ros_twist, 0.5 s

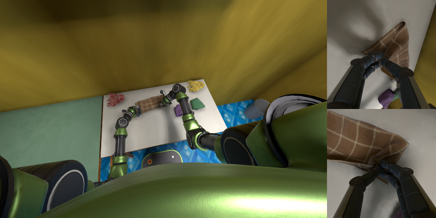R 568 -97 33, 35 23 -91, 55 -83 0, 0, tips 0 -2 144, 12 5 147, -12 -1 146. L 524 107 35, 44 -34 -83, 77 -34 54, 0, tips 0 2 144, 12 -4 147, -12 -4 147. Base. Head -11 63. Camera 95 -12 853, 45 -9 -89, -19 -98 0

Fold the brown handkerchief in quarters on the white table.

right_twist: {linear: {x: -0.004, y: -0.003, z: -0.008}, angular: {x: 0.00, y: 0.00, z: 0.00}}
right_gripper: {position: 0.000}
right_thumb: {thumb_x: 0.000, thumb_y: 0.000, thumb_z: 0.000}
right_index: {index_x: 0.000, index_y: 0.000, index_z: 0.000}
right_middle: {middle_x: 0.000, middle_y: 0.000, middle_z: 0.000}
left_twist: {linear: {x: -0.009, y: 0.002, z: -0.006}, angular: {x: -0.02, y: 0.00, z: 0.00}}
left_gripper: {position: 0.000}
left_thumb: {thumb_x: 0.000, thumb_y: 0.000, thumb_z: 0.000}
left_index: {index_x: 0.000, index_y: 0.000, index_z: 0.000}
left_middle: {middle_x: 0.000, middle_y: 0.000, middle_z: 0.000}
cmd_vel: {linear: {x: 0.000, y: 0.000}, angular: {z: 0.000}}
head: {pan: 0.00, tilt: 0.00}
